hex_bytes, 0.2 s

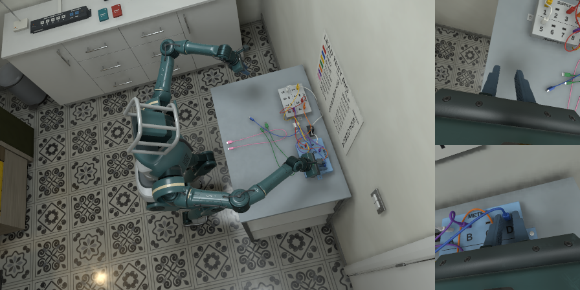R 259 1648 561, 71 68 16, 20 2 -98, 20. L -89 1524 1070, 43 90 8, 20 0 -98, 29. Base. Camera 1699, -15 91 39, 99 16 0

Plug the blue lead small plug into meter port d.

7FF7FF7AA800800800D1E800800800800800800BCE800800800
